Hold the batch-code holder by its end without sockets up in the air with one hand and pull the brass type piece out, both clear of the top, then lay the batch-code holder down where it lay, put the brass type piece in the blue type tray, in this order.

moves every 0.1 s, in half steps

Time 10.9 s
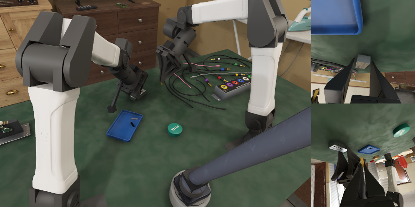C541 R508596395441563450561495421005 L485618400537576553419498559047

hold
hold
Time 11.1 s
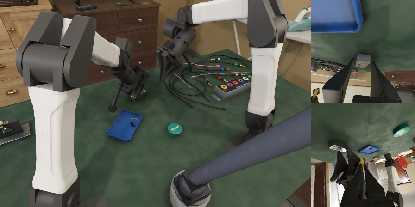C541 R508596395441563450561495421005 L485618401537575554419498559047

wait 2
L495496491
L487478483496500501500
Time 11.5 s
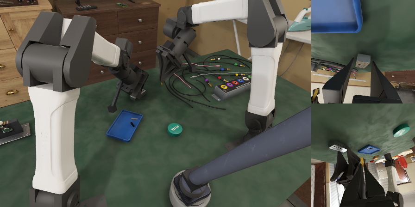C541 R508596395441563450561495421005 L484618401537576554419498558047

L470452467495500503500
R499496498501500502500 L446428454493500504500
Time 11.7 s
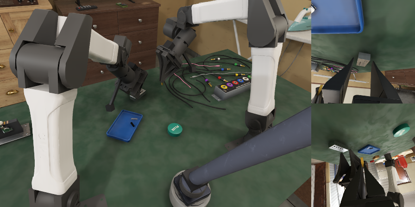C541 R508596395441563450561495421005 L482614397536577552419499559047

R494496491504500499500 L426412449493500504500
R485500483507502494500 L415410444493500504500
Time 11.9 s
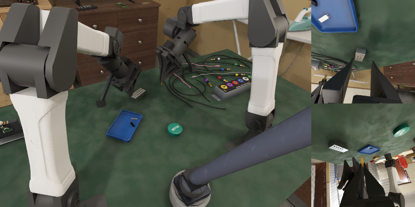C541 R507596395441564450561495421005 L475606393535579550419499558047

R465502464515502486500 L405418441493502504500
R448504444520502476500 L397430434493502504500
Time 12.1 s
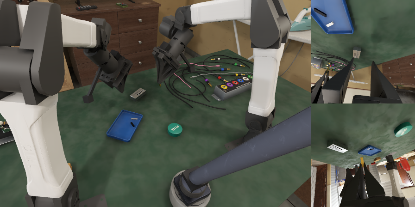C541 R504596391444569453560495420005 L467600388534581548419499559047

R434504424524502473500 L391440434493502504500
R429508413525502470500 L391448432493500504500
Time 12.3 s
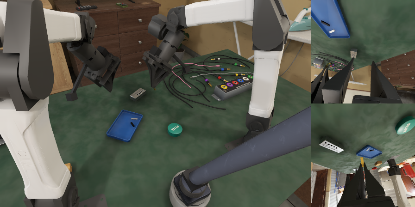C541 R498597384450576458560495420005 L457595382533582546419500559047

R424512411527502470500 L388454431493500504500
R420518410527502470500 L388460431493500504500
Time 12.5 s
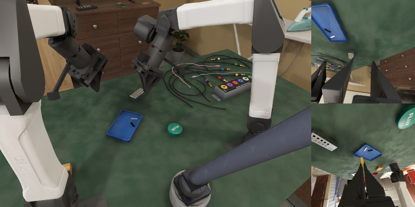C541 R492598377457583465559496419005 L448592376532584544419500559047

R419528408527502470500 L399470434495502503500
R423538407527504470500 L417480444495502503500
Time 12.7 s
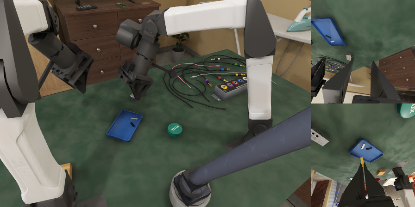C541 R485600369465589472558498419005 L439590370531585542419500559047

R436546418525502469500 L439488456495502503500
R451548432525502469500 L457492472
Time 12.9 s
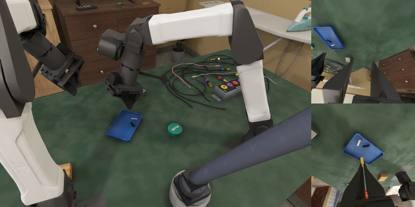C541 R480604363472594480557499418005 L434590367530587540420501560047

R469542453520502474500 L477494485501500502500
R482532470516502481500 L490494494
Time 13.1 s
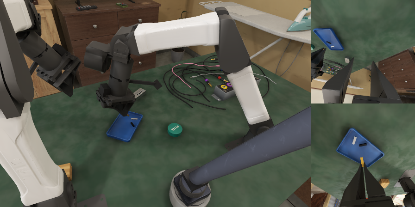C541 R477608359479597486557500418005 L432590366530587540420500559047

R491518484
hold
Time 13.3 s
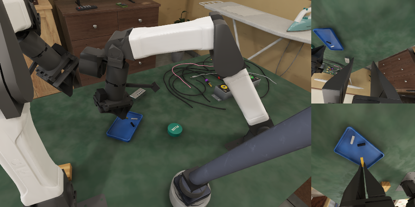C541 R476609358482598488557500417005 L432590366530587540420500560047

R499504498501500498500
hold
R500504500
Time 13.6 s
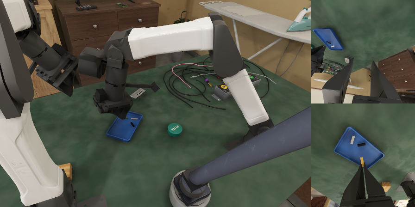C541 R476609357482598488557500418005 L432590366530587540420500560047

R498510501
R498518501
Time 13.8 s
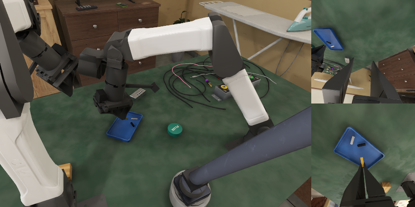C541 R476610357483598488557500418005 L432590366530587540420500560047

R496530499
R498540501
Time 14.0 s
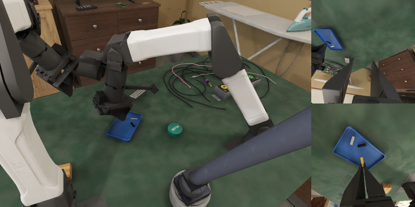C541 R476612357482598488557500418005 L432590366530587540420500560047

R499544498
R502542499
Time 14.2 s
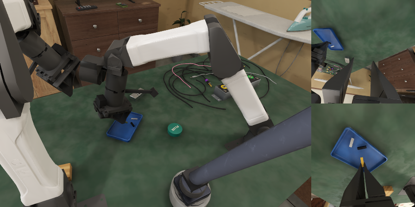C541 R476615357482598488557500418005 L432590366530587540420500560047

R500532500
R500524500
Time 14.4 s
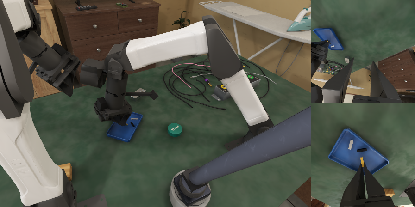C541 R476617357482598488557500418005 L432590366530587540420500560047

hold
hold
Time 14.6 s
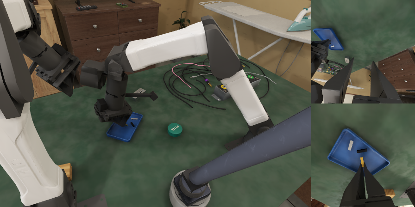C541 R476618357482598488557500418005 L432590366530587540420500560047

hold
R502508499499500498515
hold
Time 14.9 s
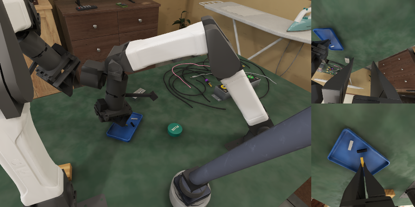C541 R476618357482598488556500417009 L432590366530587540420500560047

hold
hold
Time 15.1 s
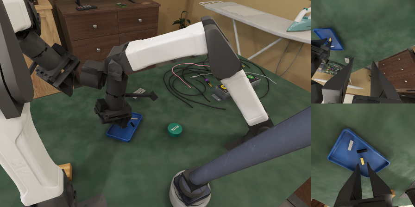C541 R476618357482598488556500417020 L432590366530587540420500560047

R502504499
R502494501
R506478498499500498511
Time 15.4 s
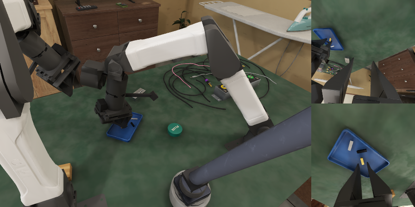C541 R476617357483598488556500417022 L432590366530587540420500560047

R515448496
R526420497500500500513
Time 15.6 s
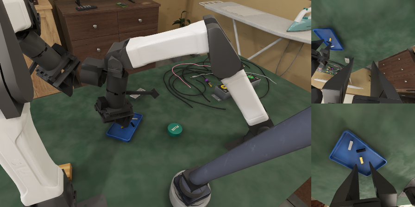C541 R478614357484598488557499418041 L432590366530587540420500560047

R543402497
R554402494
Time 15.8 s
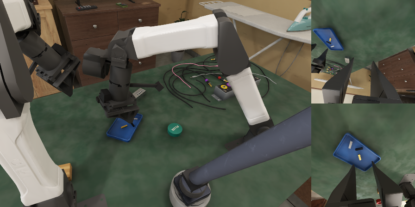C541 R481606357484598488557499417044 L432590366530587540420500559047

R551422490
R544450494
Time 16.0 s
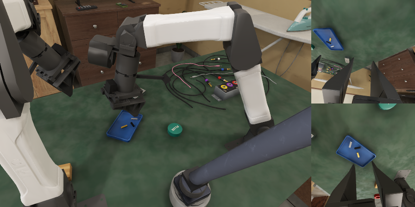C541 R485599357482598488557500418044 L432590366530587540420500559047

R530476496
R518492497499500498503
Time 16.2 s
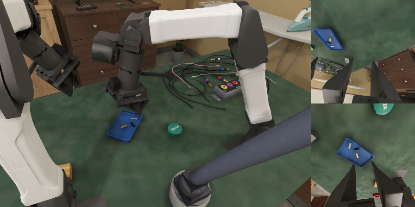C541 R488598357483598488556500417044 L432590366530587540420500560047

R507496496
hold
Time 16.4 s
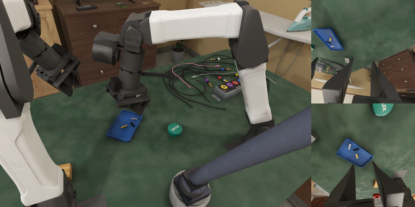C541 R488598356483598488557499418047 L432590366530587540420500559047

hold
hold
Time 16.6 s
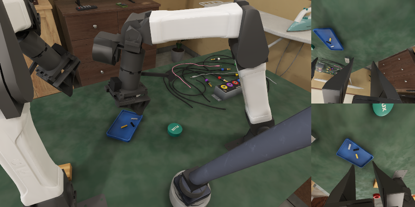C541 R488598356483598488557499418047 L432590366530587540420500559047

hold
hold
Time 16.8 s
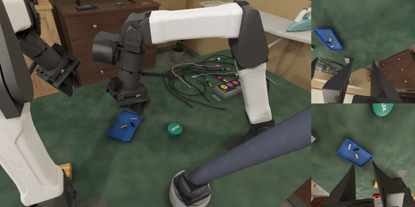C541 R488598356483598488557499418047 L432590366530587540420500559047

hold
hold
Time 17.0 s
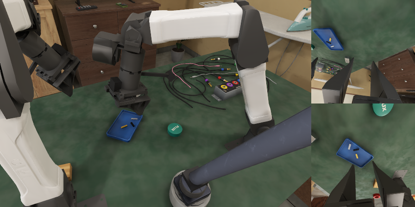C541 R488598356483598488557499418047 L432590366530587540420500559047

hold
hold
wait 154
done
